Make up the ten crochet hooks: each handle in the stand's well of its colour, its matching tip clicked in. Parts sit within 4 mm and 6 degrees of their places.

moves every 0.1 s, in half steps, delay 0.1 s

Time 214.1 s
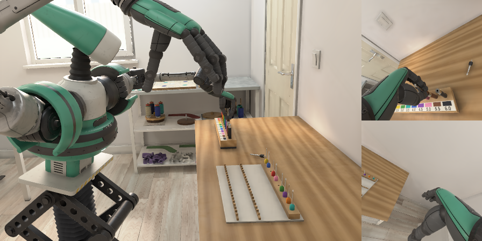C516 R499522378500600500597499478096t515488623i521606624m504606625r487607622l472604602e400511382 L546597593505600501405505468000t516460625i524449625m506445626r490459561l479460555e444555622

L496510499m499512494l500500499
hold
L498512499
L498516499
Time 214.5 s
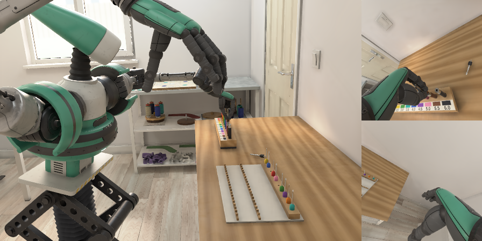C516 R499522378500600500597499478096t515488623i521606624m504606625r487607622l472604602e400511382 L545597592505600501405506468000t515460625i524449625m506444626r490459560l478460554e443555622

hold
hold
hold
L499512502t500494498i500501500m500507497
L499508502t500499500i500501500m500501500
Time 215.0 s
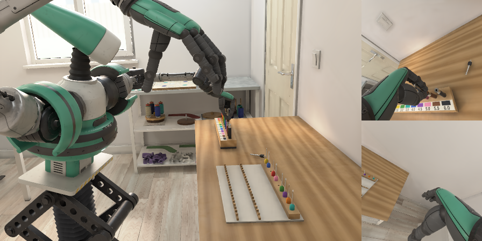C516 R499522378501600500597499478096t515488623i521606624m504606625r487607622l472604602e400511382 L545597592506600501405506468000t515460624i524450625m505444626r490459560l478460554e443555622

L501508503t500501500i500499500m500499500
L503510503t500502500i500498500m500498500
L503510503t500503500i500497500m500497500
L503510503502500501500t500503500i500497500m500497500
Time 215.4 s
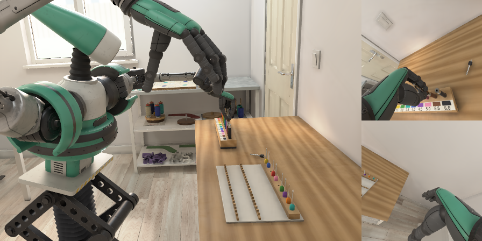C516 R499522378500600500597499478096t515488623i521606624m504606625r487607622l472604602e400511382 L546597593505600501405505468000t515461624i524449625m505443626r490459560l478460554e443555622

Lt500508500i500489500m500492500r500500502l500500502
L502508501t500508500i500485500m501490500l501501503
Li500485500m501490499l501502503
Li499488500r500500502l501501503
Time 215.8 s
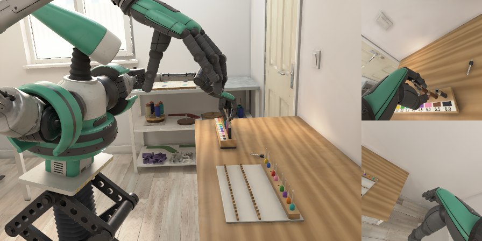C516 R500522378500600500597499478096t515488623i521606624m504606625r487607622l472604602e400511382 L546598593505600502405506468018t515469625i524438625m505434626r490459562l479460556e444555622

Li499496500m501499499l500500502
Li500503501m501504500r500500502l500500502
Li500505501r500500502
Ll500500501
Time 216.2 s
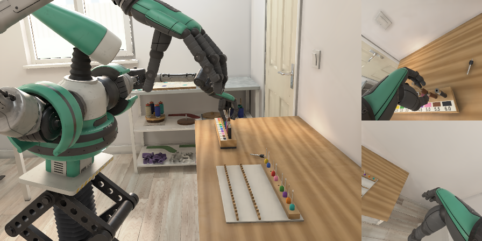C516 R500521378500600500597499478096t515488623i521606624m504606625r487607622l472604602e400511382 L546599593505600502405505468023t515471625i524432625m507433625r490459564l479461559e444555622

Li500503500
Lr500501501
Lm499501500
hold
hold
